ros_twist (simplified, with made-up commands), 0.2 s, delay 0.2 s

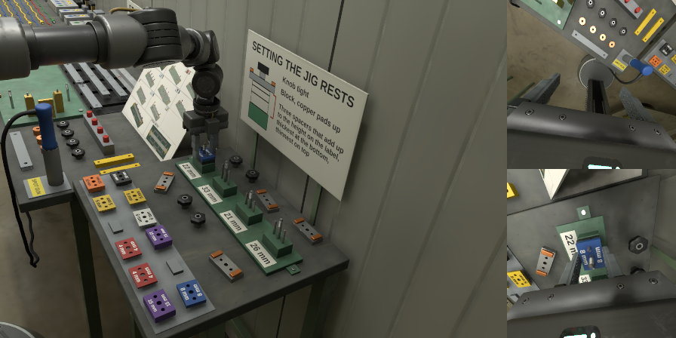R 656 -309 63, 0 0 -100, 94 -34 0, 39. L 353 160 349, 0 0 -100, 0 -100 0, 110. Base. Camera -126 -1008 683, 70 48 -53, 61 -79 10

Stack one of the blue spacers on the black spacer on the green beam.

right_twist: {linear: {x: 0.001, y: 0.000, z: -0.002}, angular: {x: 0.00, y: 0.00, z: 0.00}}
right_gripper: {position: 0.054}
left_twist: {linear: {x: 0.000, y: 0.000, z: 0.000}, angular: {x: 0.00, y: 0.00, z: 0.00}}
left_gripper: {position: 0.110}
cmd_vel: {linear: {x: 0.000, y: 0.000}, angular: {z: 0.00}}
